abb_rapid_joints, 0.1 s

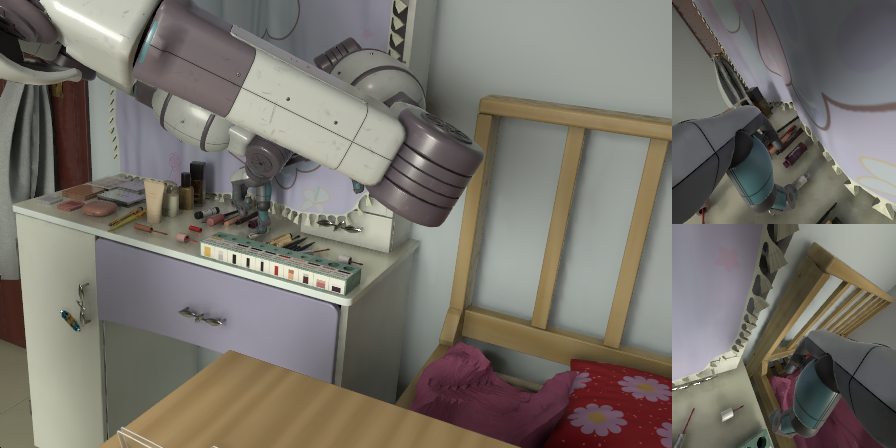R joints 72 52 -54 110 -146 99 -92, 723 -319 189, -2 6 -100, 70 -71 -6, 44, tips 19 14 150, 21 102 151, 9 54 93. L joints 96 13 -107 80 45 -100 149, 767 21 29, 19 6 -98, -33 -94 -12, 43, tips 19 -15 150, 22 -103 151, 9 -55 93. Torso joints 485. Base. Camera -440 -879 551, 82 46 -33, 51 -86 8
T_ROB_R: MoveAbsJ [72.3,51.7,-53.8,109.6,-145.6,99.4,-91.6], vmax, fine, tool0;
T_ROB_R: g_MoveTo 43.7;
T_ROB_R: Set_thumb [19.0,14.0,150.4];
T_ROB_R: Set_index [21.5,101.9,151.4];
T_ROB_R: Set_middle [8.6,54.4,92.9];
T_ROB_L: MoveAbsJ [96.4,12.8,-106.6,80.5,45.5,-100.3,148.9], vmax, fine, tool0;
T_ROB_L: g_MoveTo 43.4;
T_ROB_L: Set_thumb [19.2,-14.8,149.6];
T_ROB_L: Set_index [21.6,-102.5,151.2];
T_ROB_L: Set_middle [8.6,-54.7,93.2];
Set_torso [485.3];
Set_base [0.0,0.0,0.0];

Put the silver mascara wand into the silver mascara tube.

T_ROB_R: g_MoveTo 44.2;
T_ROB_R: Set_thumb [18.9,14.0,150.3];
T_ROB_R: Set_index [21.4,101.8,151.4];
T_ROB_R: Set_middle [8.6,53.6,93.0];
T_ROB_L: MoveAbsJ [96.6,13.8,-106.7,80.5,45.2,-99.6,148.4], vmax, fine, tool0;
T_ROB_L: g_MoveTo 44.3;
T_ROB_L: Set_thumb [19.2,-14.1,149.6];
T_ROB_L: Set_index [21.6,-102.8,151.2];
T_ROB_L: Set_middle [8.6,-54.2,93.1];
Set_base [0.1,0.0,0.0];
